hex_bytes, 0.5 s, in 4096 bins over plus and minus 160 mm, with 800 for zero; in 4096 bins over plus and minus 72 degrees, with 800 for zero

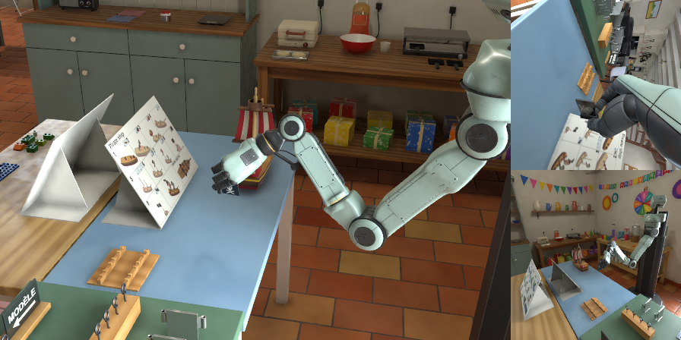R -90 781 1457, -59 65 49, -58 9 -81, 2, tips 19 42 149, 22 70 150, 8 54 76, -13 51 67. Base. Camera 963, 1 45 89, 100 -1 0

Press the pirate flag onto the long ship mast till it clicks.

42F23F87C9D18529BAFFF80080C7FA8047F07F7800800800800800800800800800
